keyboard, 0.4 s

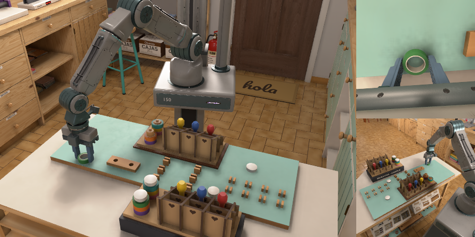R -324 758 911, 0 100 0, 93 0 -37, 44. Base. Camera 1592, 0 55 83, 100 0 0

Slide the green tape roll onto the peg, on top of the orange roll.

> d18 r42 w7 x10
